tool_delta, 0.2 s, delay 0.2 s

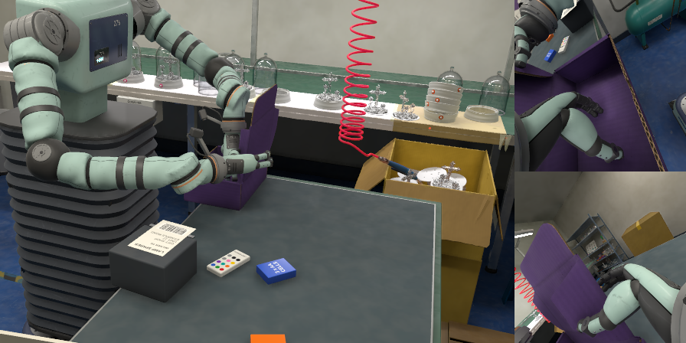R 9 453 1171, 28 11 95, 96 0 -28, 58, tips 12 0 104, 18 71 105, 3 70 105. L -55 561 1293, -6 95 32, -16 -32 93, 63, tips 13 -1 105, 18 -75 106, 4 -78 105. Base. Camera 1416, 2 39 92, 100 -4 0

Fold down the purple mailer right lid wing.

R497469442500500500495t500506500i500499500 L499500508497500500503t500500500i499497499m499498501 B500500500
